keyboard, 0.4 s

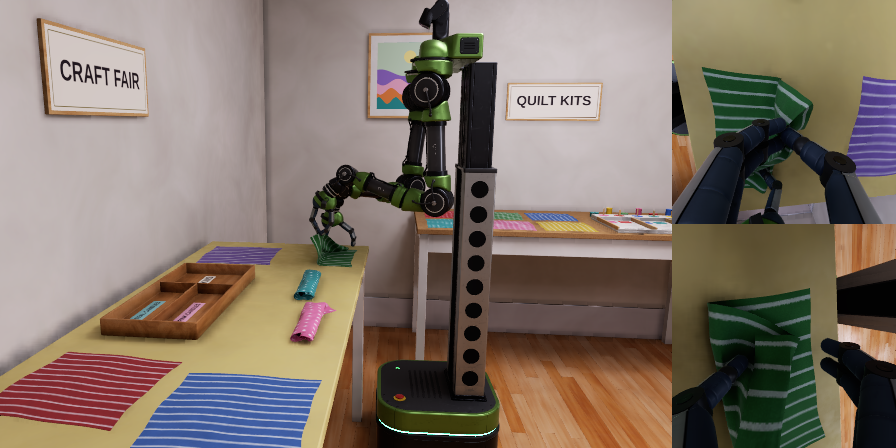R 25 493 2190, 34 94 -2, 92 -33 -19, 79, tips 0 -48 145, 12 48 147, -12 48 147. L -57 406 2051, -14 99 0, -98 -14 13, 0, tips 0 5 146, 12 -6 147, -12 -6 147. Base. Camera 1326, 0 18 98, 100 -1 0

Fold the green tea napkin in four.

R> r1 k1 z3 L> a3 f1
